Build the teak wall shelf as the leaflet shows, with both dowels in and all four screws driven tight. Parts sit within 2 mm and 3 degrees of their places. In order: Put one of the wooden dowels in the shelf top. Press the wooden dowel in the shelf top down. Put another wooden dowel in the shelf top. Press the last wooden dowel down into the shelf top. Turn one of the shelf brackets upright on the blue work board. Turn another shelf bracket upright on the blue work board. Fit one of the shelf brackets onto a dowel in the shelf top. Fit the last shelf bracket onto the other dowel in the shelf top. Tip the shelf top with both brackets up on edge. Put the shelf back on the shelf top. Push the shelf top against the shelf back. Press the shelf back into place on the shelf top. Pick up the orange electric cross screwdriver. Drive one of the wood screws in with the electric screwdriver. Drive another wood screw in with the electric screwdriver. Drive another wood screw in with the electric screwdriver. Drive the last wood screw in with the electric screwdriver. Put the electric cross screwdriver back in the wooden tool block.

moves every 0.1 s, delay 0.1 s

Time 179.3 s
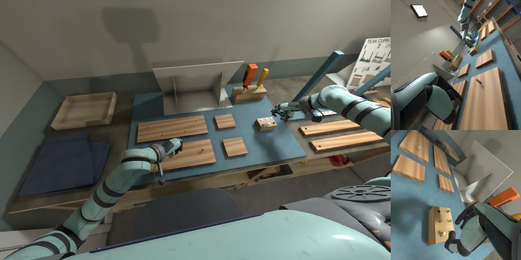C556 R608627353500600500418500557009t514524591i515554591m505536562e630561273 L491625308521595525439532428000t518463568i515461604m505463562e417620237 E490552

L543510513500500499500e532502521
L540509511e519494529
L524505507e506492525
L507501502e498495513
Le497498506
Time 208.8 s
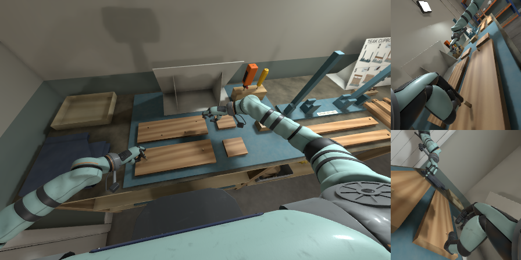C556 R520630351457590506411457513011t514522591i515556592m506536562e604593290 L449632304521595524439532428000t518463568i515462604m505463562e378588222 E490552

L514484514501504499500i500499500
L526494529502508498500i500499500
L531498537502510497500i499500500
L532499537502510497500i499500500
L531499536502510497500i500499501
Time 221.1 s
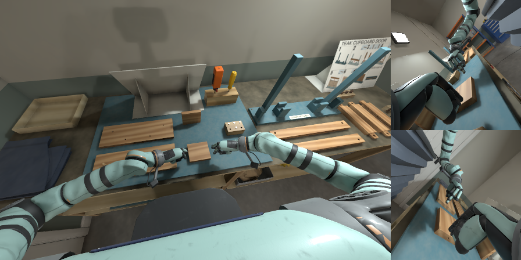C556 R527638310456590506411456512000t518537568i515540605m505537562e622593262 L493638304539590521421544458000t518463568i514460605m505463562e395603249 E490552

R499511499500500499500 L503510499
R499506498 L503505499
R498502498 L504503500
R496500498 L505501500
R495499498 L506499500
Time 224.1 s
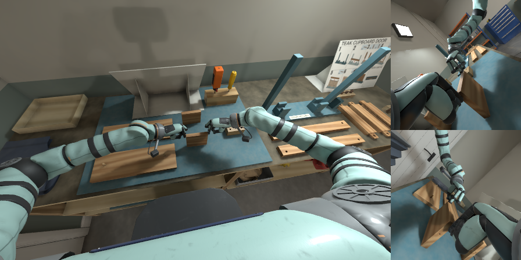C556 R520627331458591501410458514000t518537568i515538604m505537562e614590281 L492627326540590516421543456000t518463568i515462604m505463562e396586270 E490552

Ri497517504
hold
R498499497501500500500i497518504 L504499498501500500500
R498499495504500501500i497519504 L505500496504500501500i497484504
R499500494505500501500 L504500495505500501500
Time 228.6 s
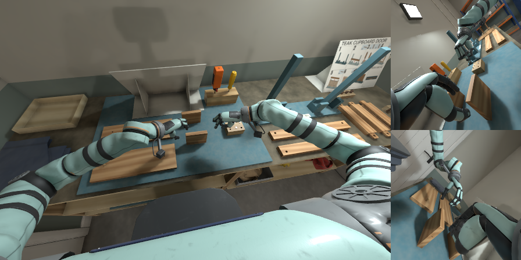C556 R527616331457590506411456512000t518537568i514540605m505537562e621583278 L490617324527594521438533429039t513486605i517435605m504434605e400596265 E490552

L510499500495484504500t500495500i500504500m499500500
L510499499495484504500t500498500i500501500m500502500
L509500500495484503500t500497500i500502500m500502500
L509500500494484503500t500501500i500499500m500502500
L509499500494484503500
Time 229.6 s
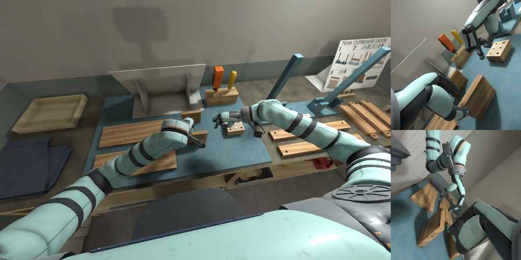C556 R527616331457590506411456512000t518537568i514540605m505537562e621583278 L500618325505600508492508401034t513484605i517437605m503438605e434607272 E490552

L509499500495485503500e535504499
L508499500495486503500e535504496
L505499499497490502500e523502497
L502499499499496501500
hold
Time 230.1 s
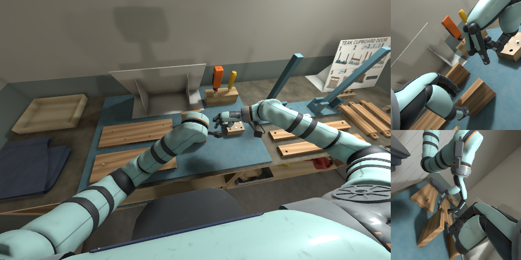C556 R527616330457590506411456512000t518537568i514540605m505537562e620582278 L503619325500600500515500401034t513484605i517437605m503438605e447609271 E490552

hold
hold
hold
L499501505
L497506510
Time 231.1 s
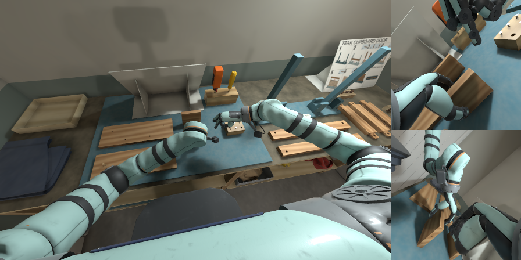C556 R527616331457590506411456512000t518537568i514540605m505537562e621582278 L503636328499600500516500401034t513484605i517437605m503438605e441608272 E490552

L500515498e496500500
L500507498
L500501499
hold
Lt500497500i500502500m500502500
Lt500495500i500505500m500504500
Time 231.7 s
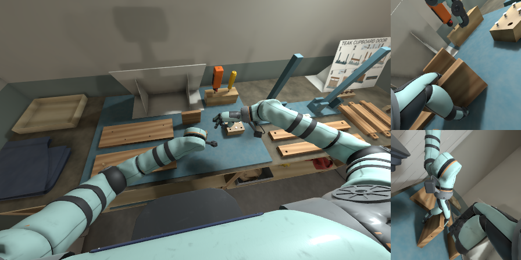C556 R527616331457590506411456512000t518537568i514540605m505537562e621582278 L502641328500600500516500401034t513484605i517437605m503438605e439608272 E490552

Lt500495500m500504500
Lt500495500i500505500m500504500
Lt500495500i500505500m500504500
Lt500495500i500505500m500504500
Lt500496500i500505500m500504500
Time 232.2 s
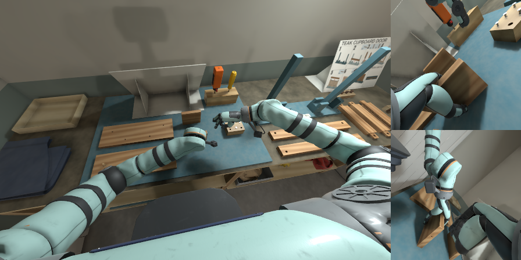C556 R527616331457590506411456512000t518537568i514540605m505537562e621582278 L502641328500600500516500401020t513477605i517445605m503444605e439608272 E490552

Lt500495500i500505500m500505500
Lt500495500i500503500
Lt500500499i501500500
Lt501491497i500507498m500502499
Lt502482493i499513495m501505497
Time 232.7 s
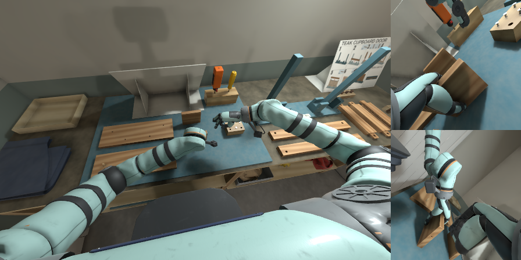C556 R527616331457590506411456512000t518537568i514540605m505537562e621582278 L502641328500600500516500401014t513474605i518447606m503447606e439608272 E490552

Lt502475490i499517494m501507497
Li499516494
Lm500507497
hold
hold
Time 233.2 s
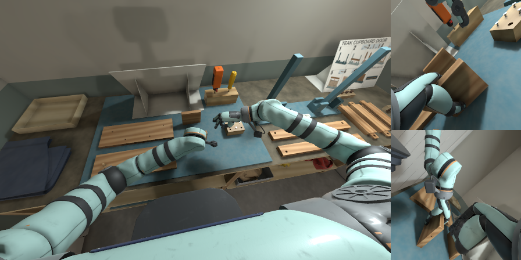C556 R527616331457590506411456512000t518537568i514540605m505537562e620582278 L502641328500600500516500401011t512473604i517449605m503448605e439608272 E490552

hold
hold
L499498499
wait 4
L500487499
L500476499
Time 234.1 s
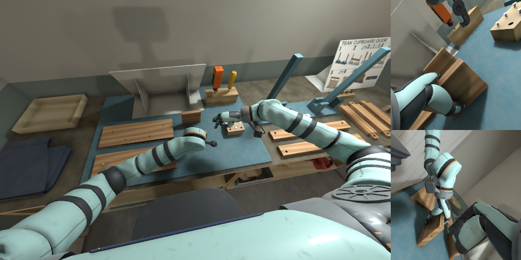C556 R527616331457590506411456512000t518537568i514540605m505537562e620582278 L502640328500600500516500401011t512473604i517449605m503448605e439608272 E490552

L500473499
L500474498500502500500
L494483495500508501500
L488494492500515501500e471494505
L486498491500518500500e463491504
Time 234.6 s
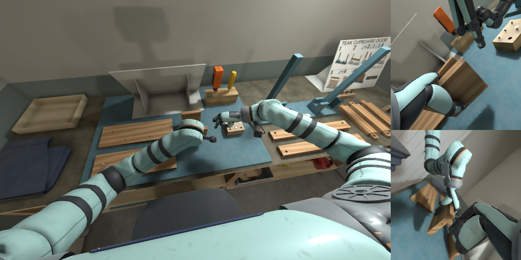C556 R527616330457590506411456512000t518537568i514540605m505537562e620582278 L499629326499600500503500400011t512473604i517449605m503448605e435607273 E490552

L485498491500518500500t504477490i500516493e464491501
L486498491500518500500
L486499491500519500500
L486499491499519500500
R499500498500501500500 L486499491499518499500
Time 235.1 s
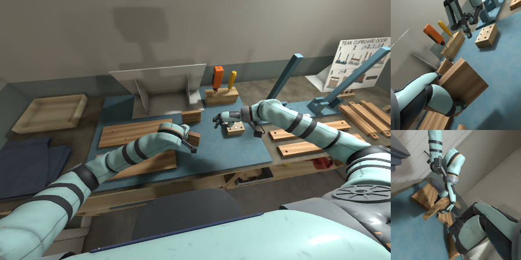C556 R527616331457590506411456512000t518537568i514540605m505537562e621582278 L492629322499600501472501404011t513473604i519449605m504448605e421603272 E490552

R496504494500503499500 L486499491499518499500
R492507490500505498500 L486498490500519500500
R490509489500506498500 L485498490500519500500
R490510489500506498500 L485499491499518500500
R490510488499507498500 L486499491499518500500
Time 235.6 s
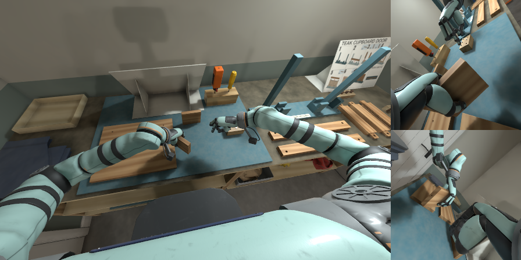C556 R523621327460591509411459520000t518537568i514540605m505537562e621583278 L484629317500600500438500422011t513473604i519449605m504448605e403595268 E490552

R490509488499507499500 L486498492500518500500
R490509488500506499500 L486498492500518500500
R490510488500506498500 L487498491499519500500
R490510488499506498500 L487498491499519500500
R490510489499506498500 L486499491500518500500
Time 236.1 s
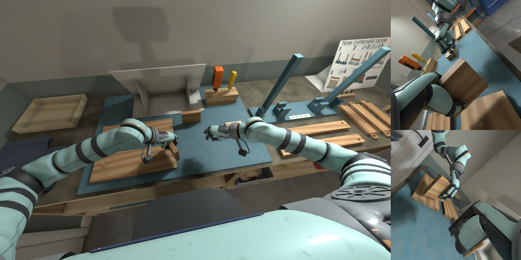C556 R518626321464592512413462531000t518537568i514540605m505537562e619588275 L477629313500600501416500446011t513473604i519449605m504448605e394589266 E490552

R491509489500506498500 L486499491500518500500
R491509489500507498500 L487499491499518500500
R490510489500507498500 L489498492499515500500
R490510489500506498500 L492498494500512500500
R491509489499506498500 L494499496500509500500
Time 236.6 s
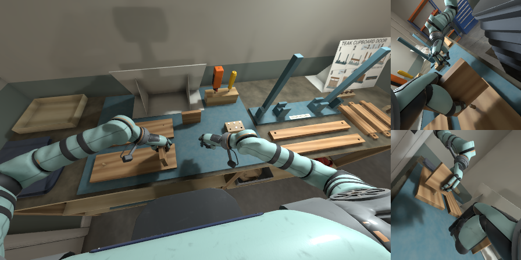C556 R512633315470594516416466542000t518537568i514540605m505537562e610604266 L469629309500600501403501477011t513473604i519449605m504448605e387582263 E490552

R492508489499506498500 L496499497499506500500
R495505493500504499500
hold
L501498499500500501500
hold
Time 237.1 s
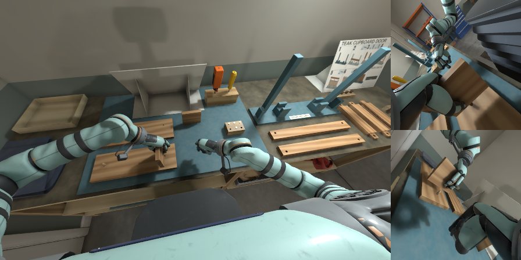C556 R509636313472595517418468548000t518537568i514540605m505537562e606610261 L468629308500600500402500482011t513473604i519449605m504448605e387581263 E490552

R501499499
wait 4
R502499499 L502499499
hold
L502498499
Lt504477491
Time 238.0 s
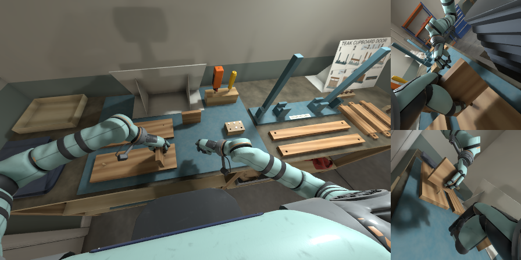C556 R510636312472595517418468548000t518537568i514540605m505537562e606610261 L468629308500600500402500482011t513473604i519449605m504448605e387581263 E490552

hold
L502500500
L504503501499499499500
L504504501498498499500
L503503500
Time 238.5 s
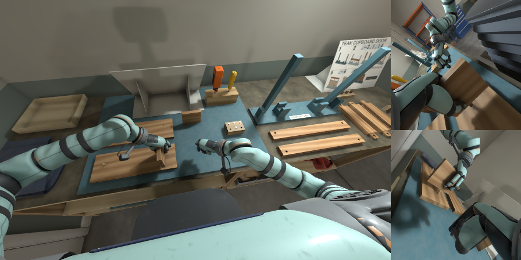C556 R510636312472595517418468548000t518537568i514540605m505537562e606610261 L469631308501600498402500481011t514473604i519449605m504448605e388582263 E490552

L502502500
hold
L501498499
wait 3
L501501499
L501503499
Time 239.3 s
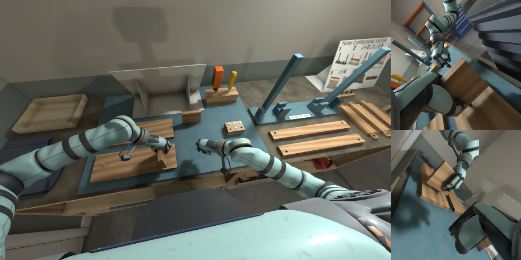C556 R510636312472595517418468548000t518537568i514540605m505537562e606610261 L469632309501600498402500480011t514473604i519449605m504448605e388583263 E490552

L501503499
L501504499
L501505499
L501506499
L501507499
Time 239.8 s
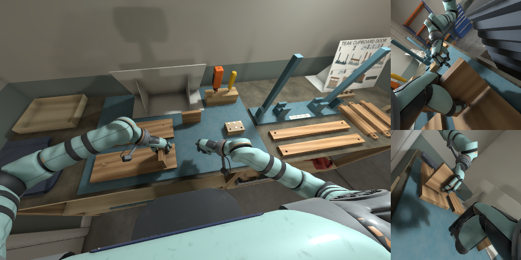C556 R510636313472595517418468548000t518537568i514540605m505537562e606610261 L469634309501600498402501480011t514473604i519449605m504449604e389584263 E490552

L501508499
L501509499
L500510499
L500511499t501476490i498514494
L500512499
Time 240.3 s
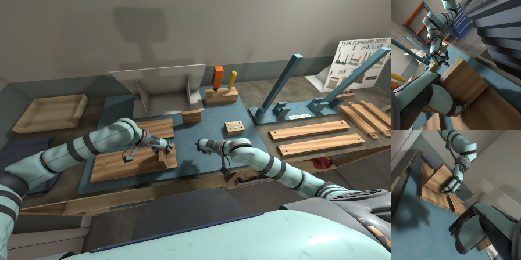C556 R510636313472595517418468548000t518537568i514540605m505537562e606610262 L470636309501600499402501480011t514474605i519450605m504449604e389585263 E490552

L500512499
L500513499
L500514499
L500514499
L499515499
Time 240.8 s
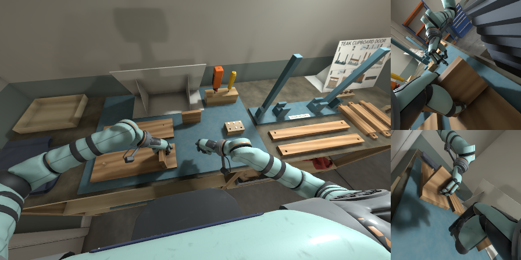C556 R509636313472595517418467548000t518537568i514540605m505537562e606610262 L470637310501600499402501480011t514474604i518451604m504450604e390586264 E490552

L499516499
L500498500
hold
hold
hold
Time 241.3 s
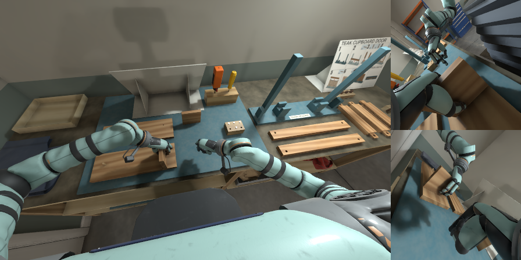C556 R510636313472595517418468548000t518537568i514540605m505537562e606610261 L470637309500600498402500480011t513474604i518450605m504449604e390586262 E490552

hold
hold
hold
L501499498500500500500t502481493i499511496m500504498
L501496499t500493498i500504499m500501499
L501477499t500501500i500499500m500499500
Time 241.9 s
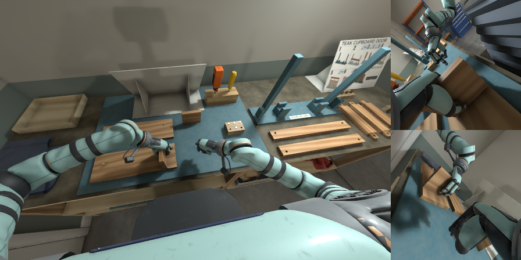C556 R510636312472595517418468548000t518537568i514540605m505537562e606610261 L469638309500600498402500480012t513474604i518450605m503449604e390586263 E490552

L501455499t500501500i500499500m500499500
L501447499t500502500i500498500m500498500
L502449501500499500500t500500499i500501500m500501500
L506465509500492500500t500503500i500497500m500497500
L510482516500485500500t500508500i500491500m500491501
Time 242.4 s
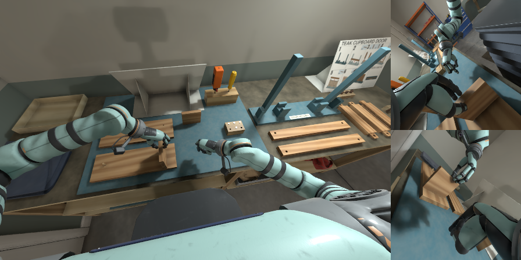C556 R510636313472595517418468548000t518537568i514540605m505537562e606610261 L470615310500600499403500478016t513476604i518448605m503448604e386572268 E490552

L512490520500482500500
L512494520500482500500i499493500
L512496520500482500500t500502500
R501499499 L512498519501482500500m500499500
L512498519501481500500i500499500
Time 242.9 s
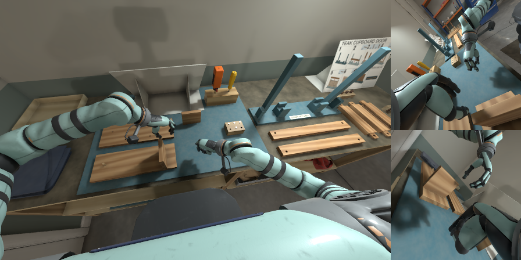C556 R510636312472595517418468548000t518537568i514540605m505537562e606610261 L476611321501600498415500447033t513484604i518438605m503438605e392571276 E490552

L512499520501481500500
L512499520501482500500
L512499519501482501500
L512498520501482501500
L512499520501482500500
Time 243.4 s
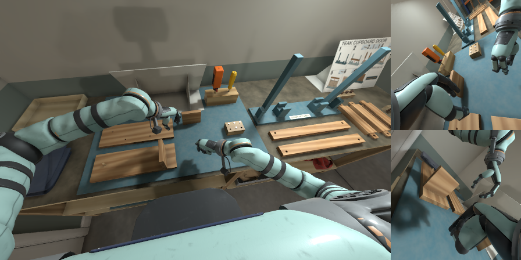C556 R510636312472595517418468548000t518537568i514540605m505537562e606610261 L481611331501600499437500423033t513484604i518438605m503438605e400572282 E490552

L512499519501481500500
L511499519500481501500
L511499519500482501500
L512499520501482501500
L512499520501482500500
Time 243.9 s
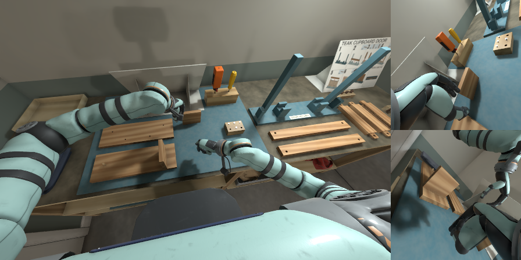C556 R510636312472595517418468548000t518537568i514540605m505537562e606610261 L487611343501600499467499406033t513484604i518438605m503438605e412572289 E490552

L512500519501482500500
L512504519501482501500
L511509519501481501500
L511514519501482501500
L511517517501483501500
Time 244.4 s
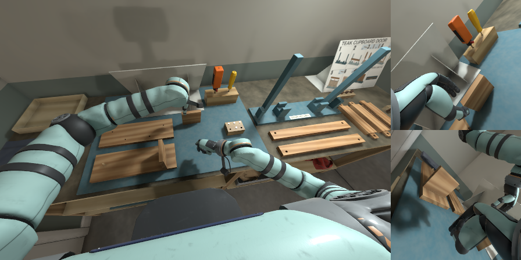C556 R510636312472595517418468548000t518537568i514540605m505537562e606610260 L493614354501600499502499400033t513484604i518438605m503438605e428572295 E490552

L507511510501489500500
L502503503
hold
hold
hold
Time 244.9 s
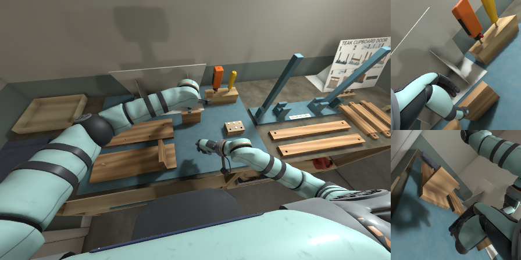C556 R510636312472595517418468548000t518537568i514540605m505537562e606610260 L496619359501600500518500402033t513484604i518438605m503438605e437574296 E490552

L501499499
L501503499
L500521499500500501500
L500538498
L500540498
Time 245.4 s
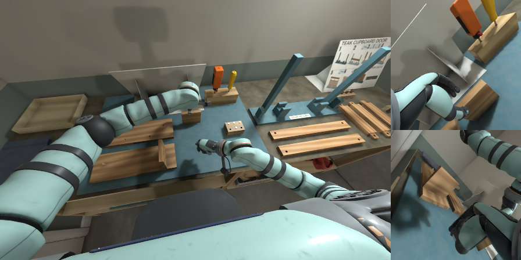C556 R509636312472595517418468548000t518537568i514540605m505537562e606610260 L496623360500600500518500402033t513484604i518438605m503438605e437576295 E490552

L500533499
L501524499
L501516499
L500507498
L500501498
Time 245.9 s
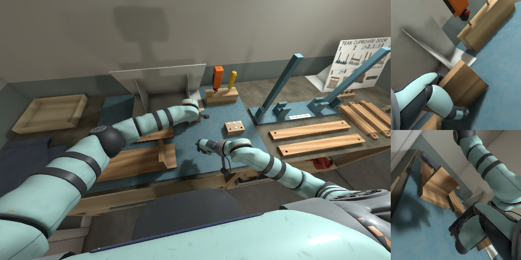C556 R509636312472595517418468548000t518537568i514540605m505537562e606610260 L496640360500600500518500402033t513484604i518438605m503438605e441583292 E490552

hold
Lt500497500i500502500m500503500
Lt500495500i500504500m500505500
Lt500495500i500504500m500505500
Lt500495500i500504500m500505500
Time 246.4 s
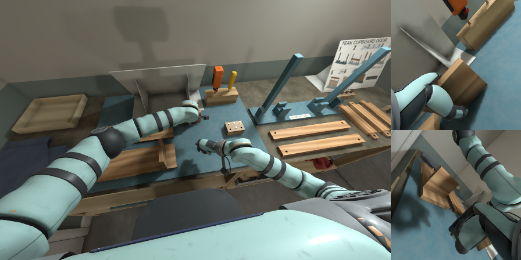C556 R509636312472595517418468548000t518537568i514540605m505537562e606610260 L496641359500600500518500402027t513481605i518440605m503441605e441583292 E490552

Lt500496500i500504500m500505500
Lt500496500i500504500m500505500
Lt500496500i500505500m500505500
Lt500496500i500505500m500505500
Lt499496500i500505500m500500499
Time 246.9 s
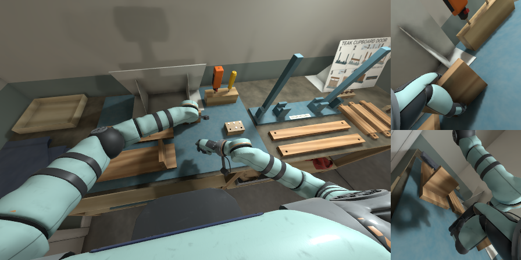C556 R509636312472595517418468548000t518537568i514540605m505537562e606610260 L496641359500600500518500402015t513475605i518447605m503448606e441583292 E490552

Lt499501500i500505500m500499499
Lt500494498i500503499m500503499
Lt501485495i499508497m500507498
Lt503476490i499513494m500510497
Lt503475490i499514494
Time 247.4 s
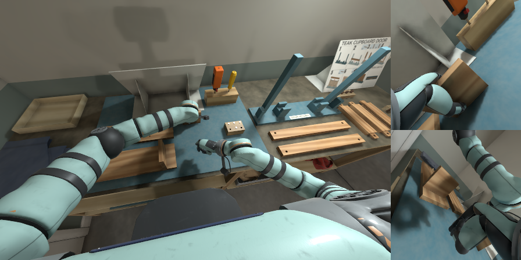C556 R509636312472595517418468548000t518537568i514540605m505537562e606610260 L496641359500600500518500402012t513474604i517449605m503449605e441583292 E490552

hold
Lm501509496
hold
hold
hold
